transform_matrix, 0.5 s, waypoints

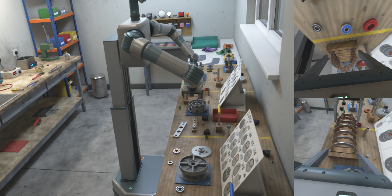R 408 112 66, -5 71 -70, 100 0 -7, 121. L 407 332 71, 0 -71 -70, 100 0 0, 127. Base. Camera 543 -1889 953, -22 89 -40, 98 20 -10
right matrix: 0.051 0.997 -0.052 0.408 0.705 0.001 0.709 0.112 0.707 -0.073 -0.703 0.066; gripper: 0.121
left matrix: -0.002 1.000 0.002 0.407 0.701 0.003 -0.713 0.332 -0.713 0.000 -0.701 0.071; gripper: 0.127
base: 0.000 0.000 0.000

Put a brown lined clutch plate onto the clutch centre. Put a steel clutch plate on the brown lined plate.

right matrix: 0.069 0.995 -0.072 0.408 0.706 0.002 0.708 0.119 0.705 -0.100 -0.703 0.059; gripper: 0.099
left matrix: -0.002 1.000 0.004 0.407 0.704 0.004 -0.710 0.325 -0.710 0.001 -0.704 0.065; gripper: 0.099
